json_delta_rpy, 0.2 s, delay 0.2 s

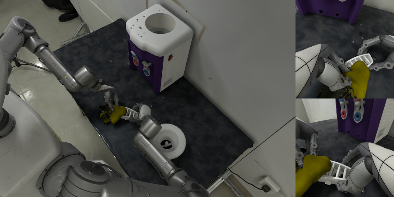R 481 -26 29, -20 53 -82, 93 36 0, 40, tips 14 22 134, 25 80 136, 7 76 135, -11 72 131. L 442 64 55, -35 -64 -68, -86 -6 50, 5, tips 15 -32 135, 26 -51 135, 9 -54 137, -11 -42 127. Base. Camera 100 -424 1088, 41 32 -85, 64 -77 1

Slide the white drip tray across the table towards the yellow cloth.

{"right": {"position": {"x": 0.4, "y": 0.1, "z": -0.2}, "grip": 0.24}, "left": {"position": {"x": -12.0, "y": -7.6, "z": 0.6}, "grip": 0.00}}
